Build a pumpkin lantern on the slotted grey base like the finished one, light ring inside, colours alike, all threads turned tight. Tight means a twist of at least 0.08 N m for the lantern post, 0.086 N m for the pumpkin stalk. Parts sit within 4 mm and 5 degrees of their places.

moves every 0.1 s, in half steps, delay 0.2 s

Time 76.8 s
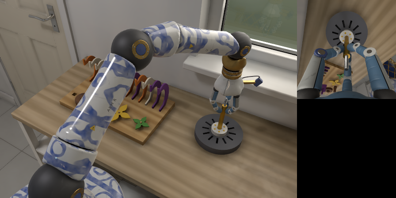C543 R560664422500600500449500414014t500485646i515502646m489511647e490582386

R499494498t500494500i504507500m494501500
R500484500t500497500i502506500m495500500
R500466500t500499500
R500446500m499499500
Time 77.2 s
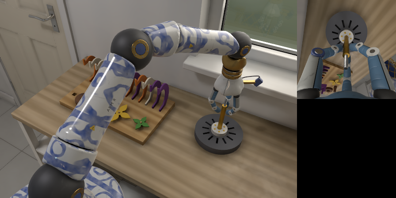C543 R560664422500600500449500414024t500480646i518508646m484512647e489581386

R498426501
R498416501
R499422498
R499442498
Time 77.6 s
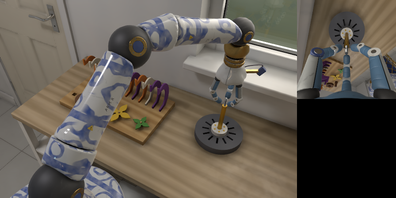C543 R560651422500600500449500414025t500480646i518510646m483511647e489578384

R500468500
R500490500
hold
hold
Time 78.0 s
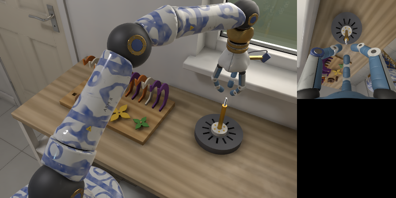C543 R560641422500600500449500414025t500480646i518510646m482511647e489576382

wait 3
R501500502
hold
hold
R499500498
hold
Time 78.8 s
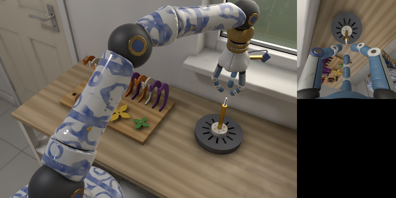C543 R560641422500600500449500414025t500480646i518510646m482511647e489576382

B500496500
B499485500
R502500499 B498473500
B497464500
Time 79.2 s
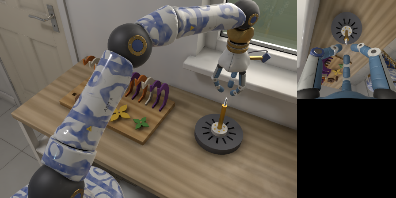C543 R560641422500600500449500414025t500480646i518510646m482511647e489576382

B497463500
B498469500
B499481500
hold
